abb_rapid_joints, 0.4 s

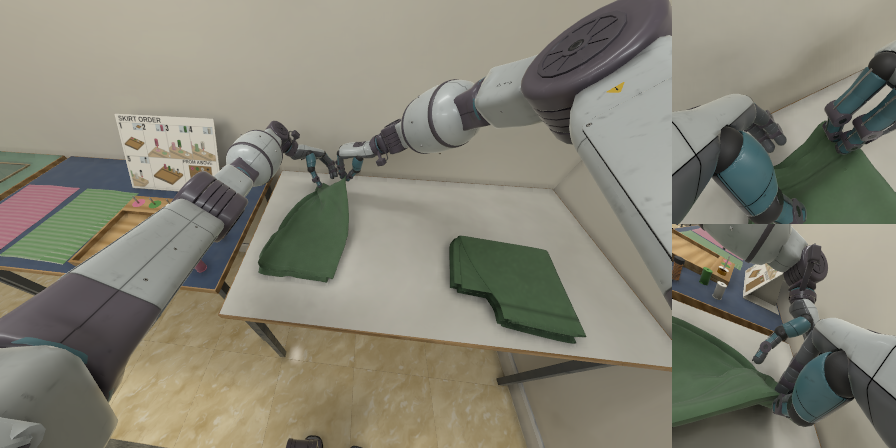R joints 124 10 -147 62 -151 -29 -100, 898 52 129, 9 22 -97, 36 90 24, 0, tips 20 42 154, 26 63 155, 6 62 155. L joints 87 14 -39 25 86 -73 -18, 933 127 81, -42 -51 -75, -87 47 17, 83, tips 21 -6 153, 30 -109 154, 6 -110 154. Torso joints 482. Base. Camera 192 8 662, 65 7 -76, 11 -99 0
T_ROB_R: MoveAbsJ [123.9,9.6,-146.6,61.9,-150.7,-29.3,-99.6], vmax, fine, tool0;
T_ROB_R: g_MoveTo 0.0;
T_ROB_R: Set_thumb [20.2,42.4,154.0];
T_ROB_R: Set_index [25.6,62.7,154.5];
T_ROB_R: Set_middle [5.8,62.2,155.1];
T_ROB_L: MoveAbsJ [86.9,13.9,-38.5,25.2,85.7,-73.1,-18.3], vmax, fine, tool0;
T_ROB_L: g_MoveTo 82.7;
T_ROB_L: Set_thumb [21.0,-6.5,152.9];
T_ROB_L: Set_index [29.6,-109.4,154.2];
T_ROB_L: Set_middle [5.9,-109.7,154.4];
Set_torso [482.1];
Set_base [0.0,0.0,0.0];

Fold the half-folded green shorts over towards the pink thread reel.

T_ROB_R: MoveAbsJ [123.9,9.6,-146.6,61.8,-150.7,-29.4,-99.5], vmax, fine, tool0;
T_ROB_R: g_MoveTo 0.3;
T_ROB_R: Set_thumb [24.7,72.8,142.5];
T_ROB_R: Set_index [29.0,43.2,146.1];
T_ROB_R: Set_middle [6.6,52.0,149.3];
T_ROB_L: MoveAbsJ [88.6,12.1,-37.9,19.9,86.5,-74.0,-23.0], vmax, fine, tool0;
T_ROB_L: g_MoveTo 82.4;
T_ROB_L: Set_thumb [21.1,-6.6,153.0];
T_ROB_L: Set_index [29.6,-109.2,154.2];
T_ROB_L: Set_middle [5.9,-109.5,154.4];
Set_base [-0.1,0.0,0.0];
